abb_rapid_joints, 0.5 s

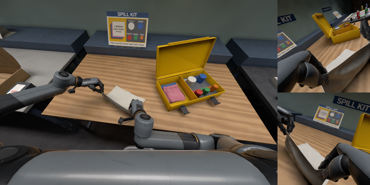R joints 16 33 -78 130 -25 -82 100, 368 50 123, 19 35 -92, 98 -13 15, 0, tips 16 38 125, 24 51 125, 6 50 126, -14 43 56. L joints 30 85 -62 93 -32 39 106, 502 264 128, -9 -30 -95, -65 74 -18, 0, tips 15 -41 124, 24 -52 125, 6 -51 124, -14 -43 56. Torso joints 712. Base. Head 0 55. Camera 122 0 656, 57 0 -82, 0 -100 0
T_ROB_R: MoveAbsJ [15.8,32.8,-77.5,129.6,-25.4,-82.2,99.8], vmax, fine, tool0;
T_ROB_R: g_MoveTo 0.0;
T_ROB_R: Set_thumb [15.7,37.9,125.0];
T_ROB_R: Set_index [23.8,50.5,124.9];
T_ROB_R: Set_middle [5.6,49.9,125.9];
T_ROB_R: Set_ring [-13.6,42.7,56.1];
T_ROB_L: MoveAbsJ [30.4,84.6,-61.7,93.5,-31.7,39.0,106.5], vmax, fine, tool0;
T_ROB_L: g_MoveTo 0.0;
T_ROB_L: Set_thumb [15.5,-40.9,124.4];
T_ROB_L: Set_index [23.9,-52.0,125.4];
T_ROB_L: Set_middle [5.6,-50.9,124.2];
T_ROB_L: Set_ring [-13.6,-42.8,56.3];
Set_torso [711.8];
Set_base [0.0,0.0,0.0];
Set_head [0.1,55.1];

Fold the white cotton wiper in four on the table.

T_ROB_R: MoveAbsJ [17.7,35.0,-64.9,128.6,-5.6,-79.9,95.0], vmax, fine, tool0;
T_ROB_R: Set_thumb [19.5,61.9,116.0];
T_ROB_R: Set_index [22.8,41.6,120.9];
T_ROB_R: Set_middle [5.6,39.3,120.1];
T_ROB_R: Set_ring [-13.5,42.8,56.0];
T_ROB_L: MoveAbsJ [48.0,74.2,-72.6,82.0,-46.1,42.3,126.0], vmax, fine, tool0;
T_ROB_L: Set_thumb [18.8,-62.8,116.0];
T_ROB_L: Set_index [22.7,-38.9,119.7];
T_ROB_L: Set_middle [5.6,-42.7,119.9];
T_ROB_L: Set_ring [-13.4,-42.5,56.6];
Set_base [0.0,-0.1,0.0];
